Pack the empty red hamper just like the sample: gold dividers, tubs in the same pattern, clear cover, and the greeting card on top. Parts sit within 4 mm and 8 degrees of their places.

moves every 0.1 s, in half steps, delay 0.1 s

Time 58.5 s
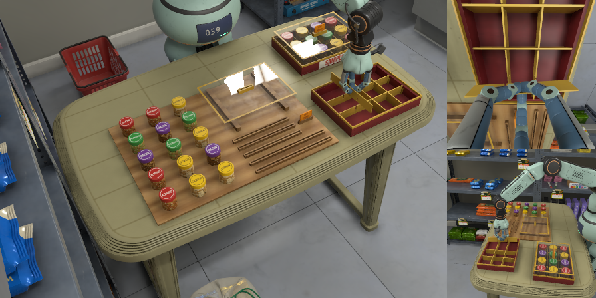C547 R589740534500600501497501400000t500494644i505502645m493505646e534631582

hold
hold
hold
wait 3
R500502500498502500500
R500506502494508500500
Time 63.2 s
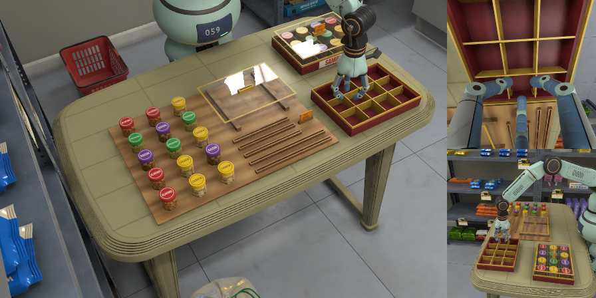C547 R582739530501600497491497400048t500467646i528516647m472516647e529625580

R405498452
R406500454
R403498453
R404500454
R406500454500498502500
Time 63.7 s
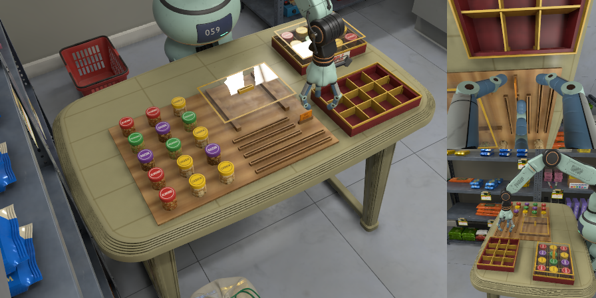C547 R558739519501600498492498400057t500464646i532518647m468518647e518620574

R405500452
R404500454
R404500454502498500500
R406500454
R406500454
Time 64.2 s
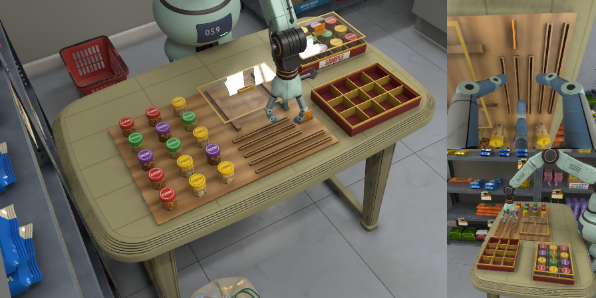C547 R529739505501600499494499400057t500464646i532518647m468518647e502619566

R406500454
R408500453
R406500454500498502500
R403500453
R404500454
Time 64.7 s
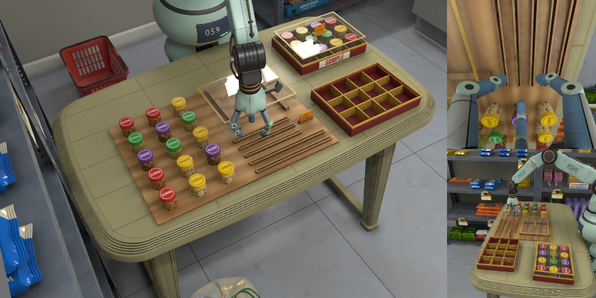C547 R506739494500600499494499400057t500464646i532518647m468518647e491622561

R406500456
R404502454
R408500453500498500500
R410500455
R415500460
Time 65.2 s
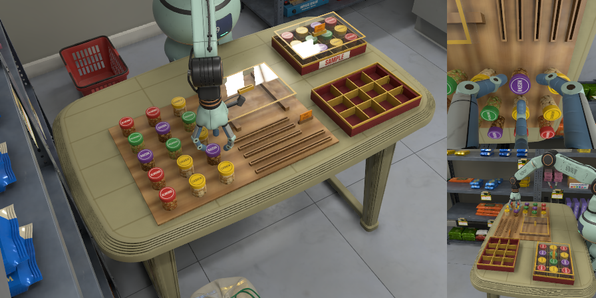C547 R479739481500600500495500400057t500464646i532518647m468518647e477630555

R429500466
R446500473500500502500
R460502479
R471502485
R486500493
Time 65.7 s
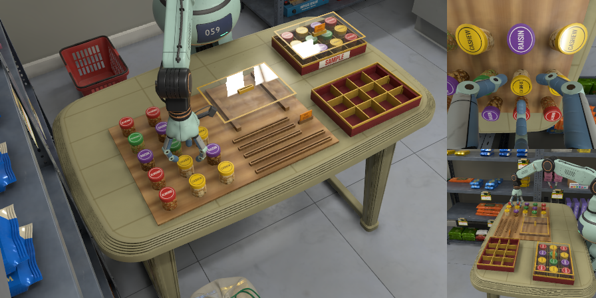C547 R461739472500600501496501400057t500464646i532518647m468518647e467642552

hold
hold
hold
hold
R500514498
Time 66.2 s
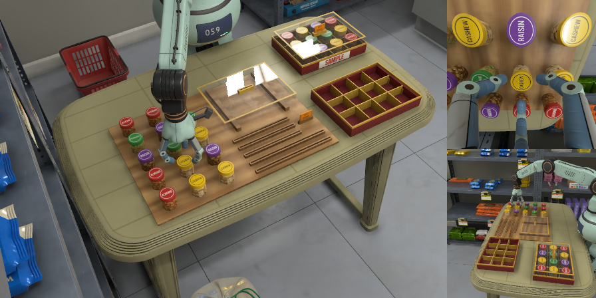C547 R459739472500600500496500400057t500464646i532518647m468518647e466643552

R498530499i498499499m502499499
R498532499t500504499i493496498m507496498
R500526500t500501500i499499500m501500500
R500514500t500506499i493496498m507496498
Rt500500501i502501501m498502501
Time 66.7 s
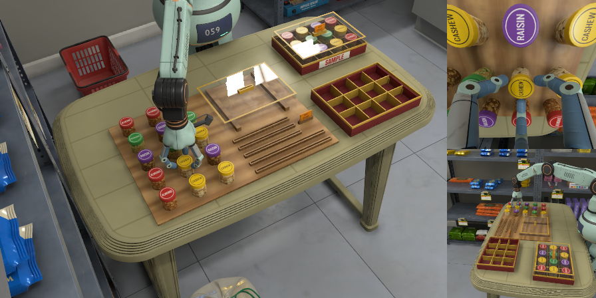C547 R459745471500600500496500400049t500466646i528516646m472516646e466648551

hold
Rt500503501i498499501m502499501
Rt500505500
Rt500506500
Rt500501500i496498500m504497500
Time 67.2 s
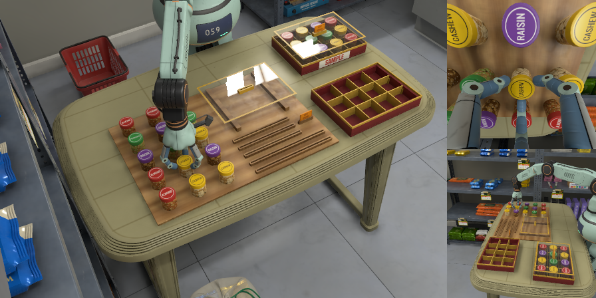C547 R459745471500600500496500400044t500470647i526515647m474515647e466648551

Ri501500500m501499500
Rt500508497i491495497m508495497
Rt500516494i483490492m516491492
Rt500521491i476486488m523487488
Rt500519492
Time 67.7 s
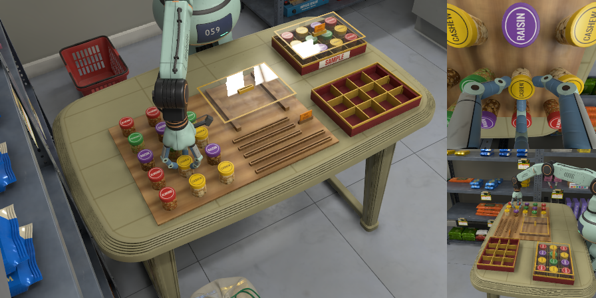C547 R459745471500600500496500400039t500472646i524514646m477514646e466648551

hold
hold
R500478500
R503454503
R518436512
R537428524
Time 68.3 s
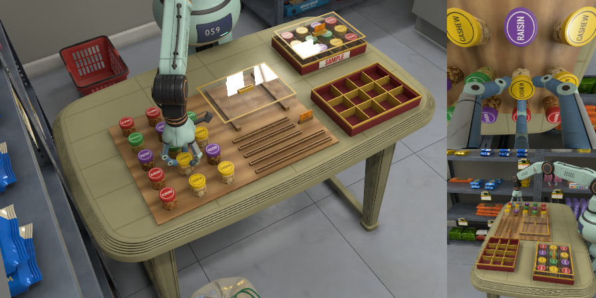C547 R460739472500600500496500400039t500473646i524514646m477514646e467640552

R561448536
R578476548
R586492554
R589496556
R589498556
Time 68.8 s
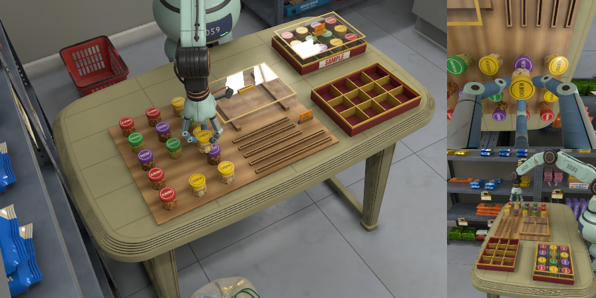C547 R476730482499600500496500400039t500473646i524514646m477514646e476624558

R586500554
R589500556
R591500555
R588500554
R586500552
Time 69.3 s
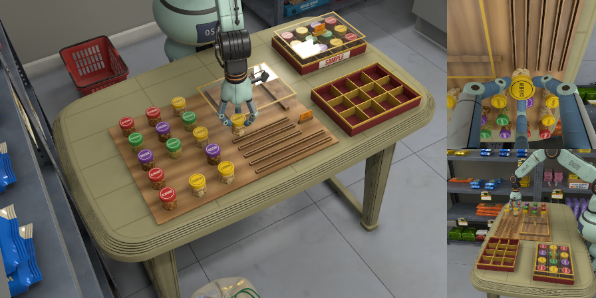C547 R501730497499600500496500400039t500473646i524514646m477514646e489614565

R589498556
R588498554
R586500554
R586500554
R589500556
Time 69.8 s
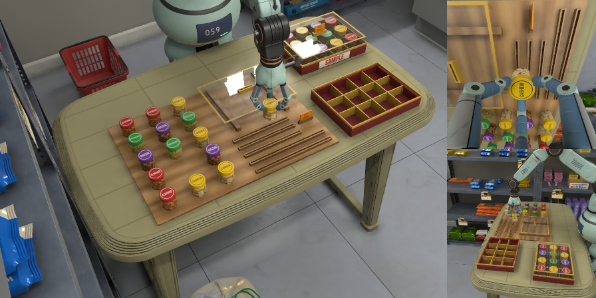C547 R525730512499600500496500400039t500473646i524514646m477514646e501609572

R591500555
R591500555
R586500554
R586500554
R589500556
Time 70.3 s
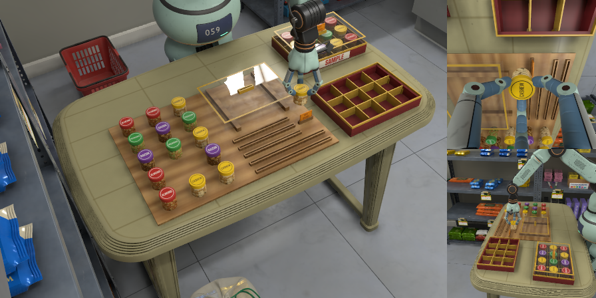C547 R552730529499600500496500400039t500473646i524514646m477514646e516608581

R589500556
R588500554
R583500551
R578498548t500518493i478485488m522488489
R566500541
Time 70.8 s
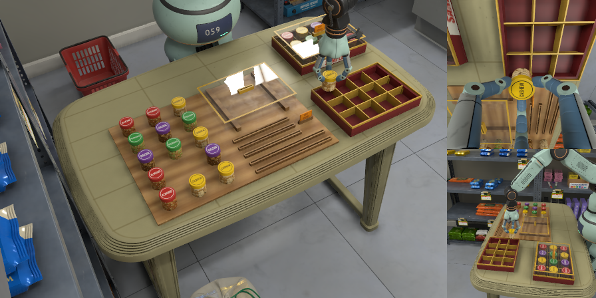C547 R576730544499600500496500400039t500473646i524514646m477514646e527611588

R552500532
R539500523
R527500516
R513500509
hold
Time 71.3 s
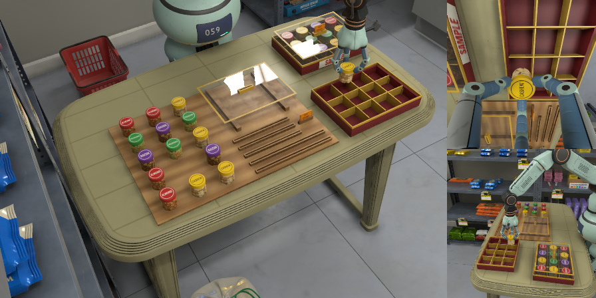C547 R587730551500600500496500400039t500472646i525514646m477514646e532614591

hold
hold
hold
R500522502
R500546502500498500500
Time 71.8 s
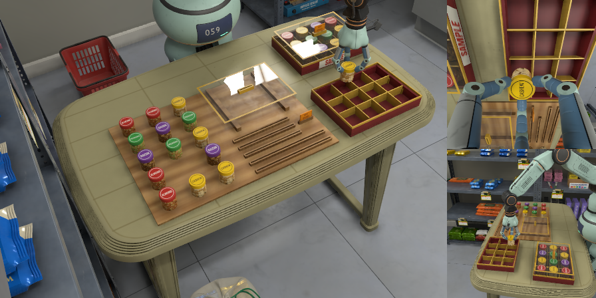C547 R588730551500600500496500400039t500472646i525514646m477514646e533615591

R500558500
R500556500
R500548500
R498534500t500514495i482490492m516490493
R500518500t500505499i494496498m506497498
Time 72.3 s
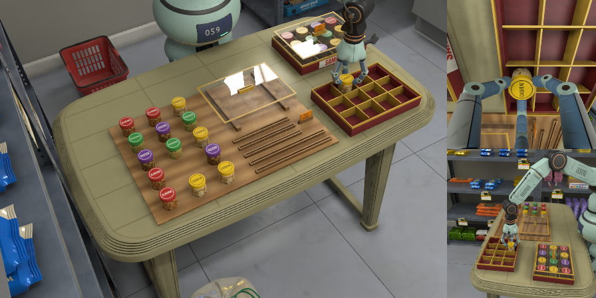C547 R588744551500600501497501400039t500472646i525514646m477514646e536623588

R500508500t500499500i501500500m499501500
Rt500497500i503501500m498502500
Rt500496500i504502500m497502500
hold
Ri501501500m498501500
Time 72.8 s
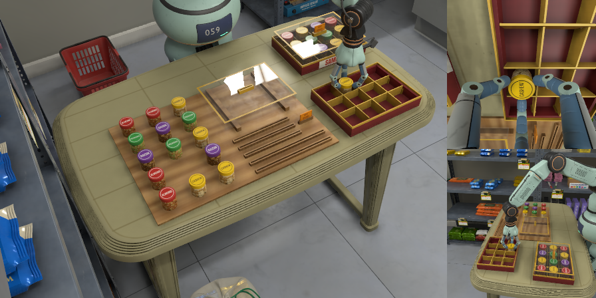C547 R588746551500600500497500400045t500469647i527515646m475515646e536624588

R500496500t500499500i501501500m498501500
R498476500t500499500m498501500
R491458498t500496500i503502500m496502500
R460458490500496500500
R426470478500492500500m497501500
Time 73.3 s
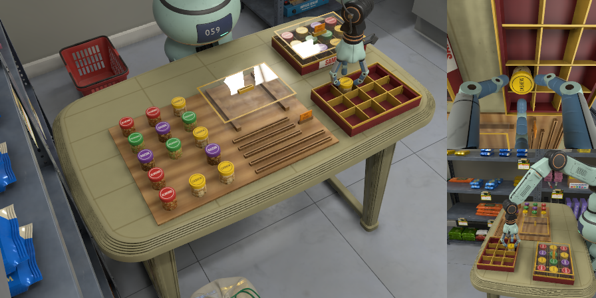C547 R587741551500600500497500400051t500466647i530517646m472517646e535620589

R404484471500490500500
R397496469500490500500
R395500469500490500500
R395500469500490502500
R395500469500490502500
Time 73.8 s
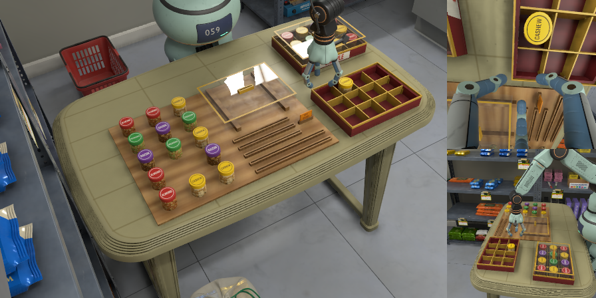C547 R562737544501600500506500400057t500463647i532518646m469518646e521609584

R395500469500490502500
R395498469500488502500
R397500470500488500500
R395500469500490500500
R395500469500490502500
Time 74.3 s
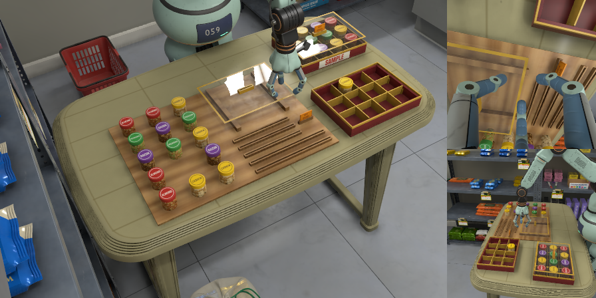C547 R533737535501600500516500401057t500463647i532518646m469518646e507604579

R393500468500490502500
R395500469499490502500
R397500469499490502500
R397498469500490500500
R395500469500490500500
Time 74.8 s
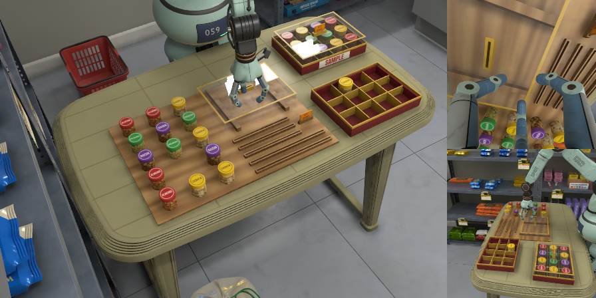C547 R501737526500600500527500404057t500463647i532518646m469518646e489603573

R397500469500490502500
R395500469500488502500
R395500469499488502500
R393500470498490500500
R397500469500490500500
